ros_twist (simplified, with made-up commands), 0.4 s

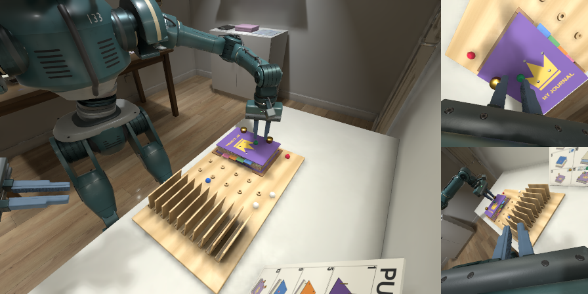R 415 -164 236, 26 87 -42, 80 -43 -41, 12. L 423 384 91, 0 -1 -100, -81 -59 0, 24. Base. Camera 777 -105 522, -59 50 -63, 66 75 -2

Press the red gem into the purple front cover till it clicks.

right_twist: {linear: {x: 0.000, y: 0.000, z: 0.000}, angular: {x: 0.00, y: 0.00, z: 0.00}}
right_gripper: {position: 0.012}
left_twist: {linear: {x: 0.185, y: 0.103, z: 0.002}, angular: {x: 0.03, y: 0.03, z: 0.53}}
left_gripper: {position: 0.024}
cmd_vel: {linear: {x: 0.000, y: 0.000}, angular: {z: 0.000}}
